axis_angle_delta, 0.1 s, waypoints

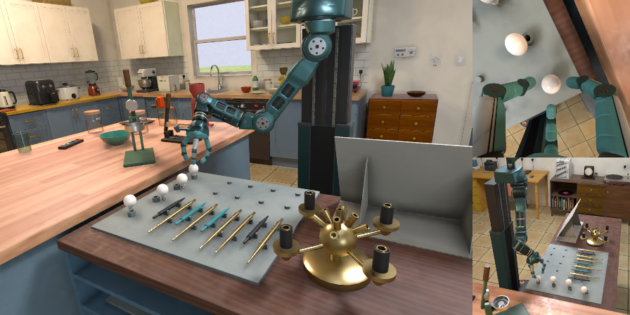R 347 -416 92, 23 -12 -97, -84 -53 -13, 59, tips 0 -38 152, 32 19 152, -33 19 153. Base. Camera 1280 328 481, -82 -48 -31, -49 87 -6

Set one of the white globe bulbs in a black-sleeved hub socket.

position: 0.7 -0.2 -2.0; gripper: 5.8; thumb: 0.0 0.0 0.0; index: 0.0 0.0 0.0; middle: 0.0 0.0 0.0
base: 0.0 0.0 0.0
